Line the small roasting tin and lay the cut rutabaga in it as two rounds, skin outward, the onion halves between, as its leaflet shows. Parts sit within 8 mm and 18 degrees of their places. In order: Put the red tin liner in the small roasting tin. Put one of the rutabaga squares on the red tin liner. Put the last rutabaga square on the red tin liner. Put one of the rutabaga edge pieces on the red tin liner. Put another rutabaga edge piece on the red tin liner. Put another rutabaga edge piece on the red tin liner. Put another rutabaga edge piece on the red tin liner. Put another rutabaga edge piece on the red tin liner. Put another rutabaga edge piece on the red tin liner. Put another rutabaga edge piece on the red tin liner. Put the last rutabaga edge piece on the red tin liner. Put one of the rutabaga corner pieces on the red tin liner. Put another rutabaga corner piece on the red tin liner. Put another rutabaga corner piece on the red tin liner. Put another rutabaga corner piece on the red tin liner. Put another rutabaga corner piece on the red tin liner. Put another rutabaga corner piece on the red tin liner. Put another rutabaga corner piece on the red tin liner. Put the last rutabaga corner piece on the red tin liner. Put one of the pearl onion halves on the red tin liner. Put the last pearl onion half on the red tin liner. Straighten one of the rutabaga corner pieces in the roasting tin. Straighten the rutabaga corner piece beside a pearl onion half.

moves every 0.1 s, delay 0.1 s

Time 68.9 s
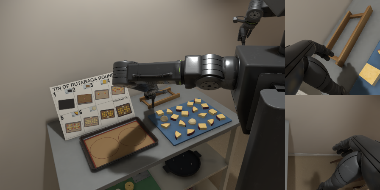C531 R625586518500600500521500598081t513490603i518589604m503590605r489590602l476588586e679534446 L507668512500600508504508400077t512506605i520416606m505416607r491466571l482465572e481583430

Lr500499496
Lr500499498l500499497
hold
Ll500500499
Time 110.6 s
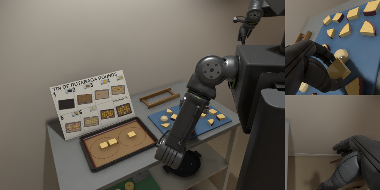C531 R625586518500600500521500598081t513490603i518589604m503590605r489590602l476588586e679534446 L554675472500600500481500402031t513482604i519438605m505439605r492465548l482466544e517637382

L429496489500481501500
L429497489500481501500
L428498488500483501500
L428499488500485501500
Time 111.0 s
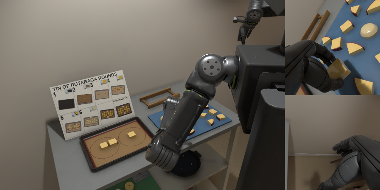C531 R625586518500600500521500598081t513490603i518589604m503590605r489590602l476588586e679534446 L530674469500600500500500400031t512482604i519438605m505439605r491464547l482465543e511629373

L427500488501487501500
L428501489501487501500
L428502489500488501500
L429505489500488501500
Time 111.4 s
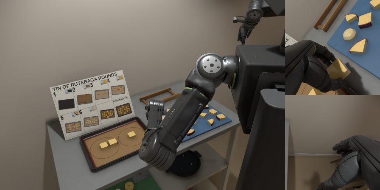C531 R625586518500600500521500598081t513490603i518589604m503590605r489590602l476588586e679534446 L506674466500600500515500401031t512482604i519438605m505439605r491464547l482465543e506621368

L429508488500488501500
L430512489500488501500
L433515489500488501500
L443515490500490501500
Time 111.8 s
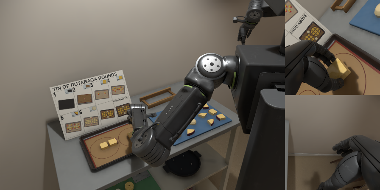C531 R625586518500600500521500598081t513490603i518589604m503590605r489590602l476588586e679534446 L483676463500600500528500404031t512482604i519438605m505439605r491464547l482465543e502616368

L455513492500492501500
L472508494
hold
hold
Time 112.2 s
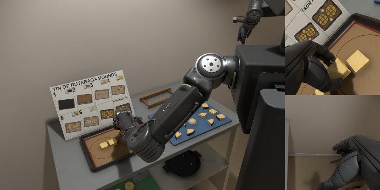C531 R625586518500600500521500598081t513490603i518589604m503590605r489590602l476588586e679534446 L466681460500600500537500407031t512482604i519438605m505439605r491464547l482465543e498615371

hold
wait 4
L501500499
hold
hold
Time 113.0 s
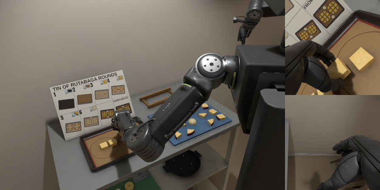C531 R625586518500600500521500598081t513490603i518589604m503590605r489590602l476588586e679534446 L465681460500600500538500408031t512482604i519438605m505439605r491464547l482465543e498615372

hold
L502506499
L502512499501501500500
L502518499
L502517499501501500500
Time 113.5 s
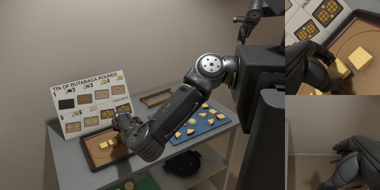C531 R625586518500600500521500598081t513490603i518589604m503590605r489590602l476588586e679534446 L465683460500600500538500407031t512482604i519438605m505439605r491464547l482465543e499616372

L501512499
L501506499
hold
hold
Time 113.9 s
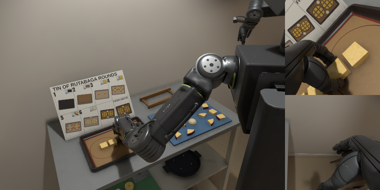C531 R625586518500600500521500598081t513490603i518589604m503590605r489590602l476588586e679534446 L465688460500600500537501407031t512482604i519438605m505439605r491464547l482465543e499617373

hold
Lt500489498i500506499m500505498
L501498499t500496500i500502500m500502500
Lt500501500i500499500m500499500
L501497498i500498500
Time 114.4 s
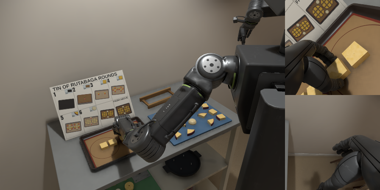C531 R625586518500600500521500598081t513490603i518589604m503590605r489590602l476588586e679534446 L465688460500600501537501407032t512483605i520438605m505439605r491464547l482465543e499617373

L501493498t500501500i500498500m500498500
L501487499t500502500i500498500m500498500
L500482499t500506500i500495500m500494500r500500501l500501501
L502479501i500496500m500495500r500502503
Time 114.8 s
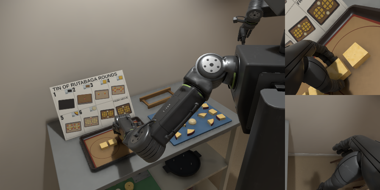C531 R625586518500600500521500598081t513490603i518589604m503590605r489590602l476588586e679534446 L466686460500600501537501407036t512485605i520435605m505437605r491464547l482465543e499617373

L511477506500501500500t501503500i500498500r500501505l500502504
L523476514500502500500r500501503l500501503
L538479524500505500500r500500502l501501505
L548484532500508500500r500500502
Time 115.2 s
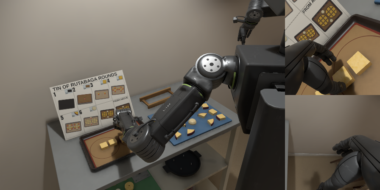C531 R625586518500600500521500598081t513490603i518589604m503590605r489590602l476588586e679534446 L467680461500600501537501407045t512489605i520432605m506432605r491466550l482467545e499615371

L555489537500510500500l501500503
L558491538500511500500r500500502
L559493539500511499500r500500502l500500501
L559494538500510499500
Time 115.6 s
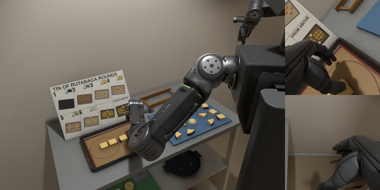C531 R625586518500600500521500598081t513490603i518589604m503590605r489590602l476588586e679534446 L485675473499600500527500404045t513489605i520432605m506432605r491466553l482467549e499620377

L559495539500510499500r500500502e499516538
L559496539500510500500
L559496539500510500500
L559497539500510500500
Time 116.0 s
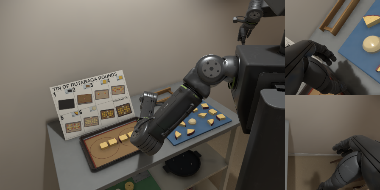C531 R625586518500600500521500598081t513490603i518589604m503590605r489590602l476588586e679534446 L502674485500600500517500401045t513489605i520432605m506432605r491466555l482467550e499625389

L559498538501510499500
L559498538501510499500
L560499538501510499500
L560499539500510499500
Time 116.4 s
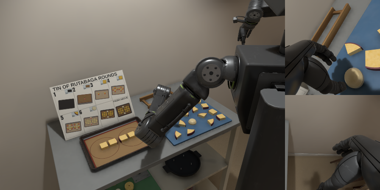C531 R625586518500600500521500598081t513490603i518589604m503590605r489590602l476588586e679534446 L523674500500600499505500400045t513489605i520432605m506432605r491466556l482467550e503631404

L560500539500510500500
L560500539500510500500
L560501539501510500500
L560501539501510499500
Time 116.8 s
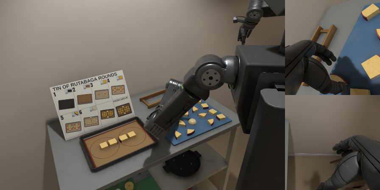C531 R625586518500600500521500598081t513490603i518589604m503590605r489590602l476588586e679534446 L540674511499600499495499400045t513489605i520432605m506432605r491466556l482467550e512636421

L560503539501510499500
L560504538501510499500
L559505538501510499500
L557505536501510500500
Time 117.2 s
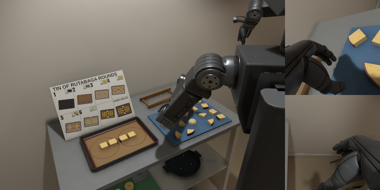C531 R625586518500600500521500598081t513490603i518589604m503590605r489590602l476588586e679534446 L562675526500600499483499402045t513489605i520432605m506432605r491466556l482467550e525638436

L550504531501508500500
L541503524501507500500
L526502515
hold
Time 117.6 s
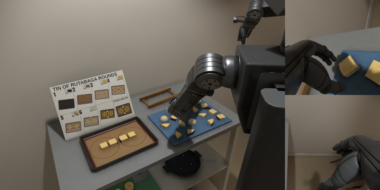C531 R625586518500600500521500598081t513490603i518589604m503590605r489590602l476588586e679534446 L578677537499600500473499404045t513489605i520432605m506432605r491466556l482467550e538635448

L504500501
L501499499500500499500
hold
hold
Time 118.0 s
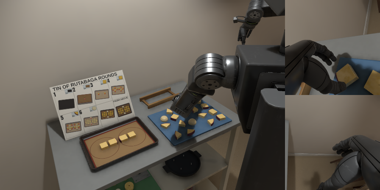C531 R625586518500600500521500598081t513490603i518589604m503590605r489590602l476588586e679534446 L581677539499600500471500404045t513489605i520432605m506432605r491466556l482467550e540635450

hold
L501511499
L500521499
L500527498
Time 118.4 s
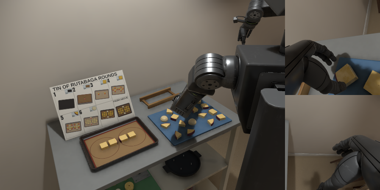C531 R625586518500600500521500598081t513490603i518589604m503590605r489590602l476588586e679534446 L582679539500600500471500404045t513489605i520432605m506432605r491466556l482467550e541635450

L500524499
L500516499
hold
hold
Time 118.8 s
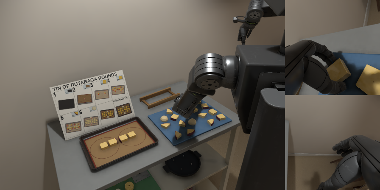C531 R625586518500600500521500598081t513490603i518589604m503590605r489590602l476588586e679534446 L582686540500600500471500404045t513489605i520432605m506432605r491466556l482467550e542635450

hold
L500499498
hold
Lt500495500i500506500m500506500
Lt500489500i500511500m500511500
Lt500489500i500512500m500512500
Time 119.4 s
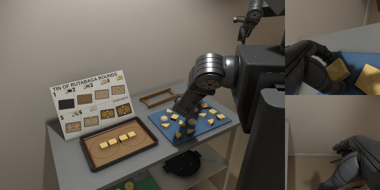C531 R625586518500600500521500598081t513490603i518589604m503590605r489590602l476588586e679534446 L581687539500600500471500404043t513488605i520433606m506433605r491466556l482467550e543635450

Lt500495499i500502499m500502499r500500499
Lt501490498i499502499m500502498r500500498l500500498
Lt501483496i499504498m499504497l501500498
Lt501485497i499506499m499506498r500500498
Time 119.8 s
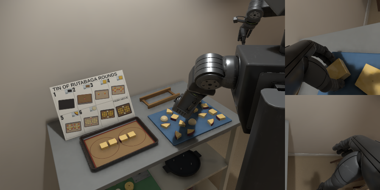C531 R625586518500600500521500598081t513490603i518589604m503590605r489590602l476588586e679534446 L581687539500600500471500404032t513483605i520438605m506438605r491466554l482467549e543635450

Lt501485497i499509499m499508498r500500498l501499498
L501495499t501486497r500500498
L501489499r500500498l500500498
L500483499i500508498r500500498l500500498
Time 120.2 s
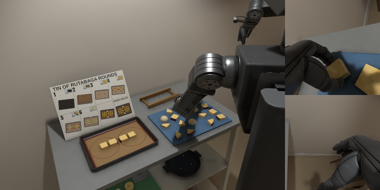C531 R625586518500600500521500598081t513490603i518589604m503590605r489590602l476588586e679534446 L582686539500600500471500404031t513482605i519439606m505439605r492466552l483466547e543635450

L499480499
L492480494500499500500r500500498l500500498
L480480486500498500500
L466482476500496500500m500507498r500499498l500499498
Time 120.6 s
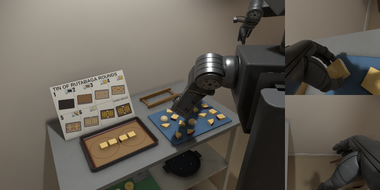C531 R625586518500600500521500598081t513490603i518589604m503590605r489590602l476588586e679534446 L580680539500600500472500404030t513482605i520439605m505439605r492466550l482466545e541635449

L453486468500494500500
L445490463500492500500
L441493460500490500500r500499499l500499499
L439494460500490500500
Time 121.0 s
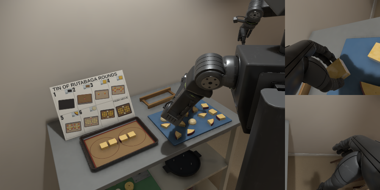C531 R625586518500600500521500598081t513490603i518589604m503590605r489590602l476588586e679534446 L565676529500600500479501402030t513482605i520439605m505439605r492465548l482465543e529638440

L439495459500490500500
L440496459499491500500
L440496459499491501500
L440497459499491501500
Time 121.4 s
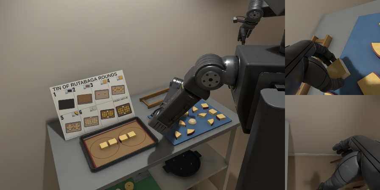C531 R625586518500600500521500598081t513490603i518589604m503590605r489590602l476588586e679534446 L545674516501600501490501401030t513482605i520439605m505439605r492464548l482465543e515637425

L439497460500490501500
L439498460500491500500
L439498459500491500500
L440499459499491501500
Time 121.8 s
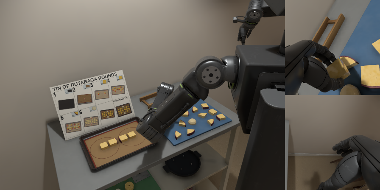C531 R625586518500600500521500598081t513490603i518589604m503590605r489590602l476588586e679534446 L525674503501600501500501400030t513482605i520439605m505439605r492464548l482465543e503632409

L439499459499491501500
L439499459499490501500
L439499459500490501500
L439500459500490501500
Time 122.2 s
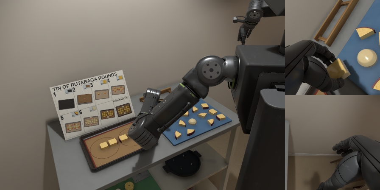C531 R625586518500600500521500598081t513490603i518589604m503590605r489590602l476588586e679534446 L506673490500600500510500401030t513482605i520439605m505439605r492464548l482465543e497624394

L439500459500491501500
L439501459499491501500
L439501459499491500500
L439501459500490500500e503487475
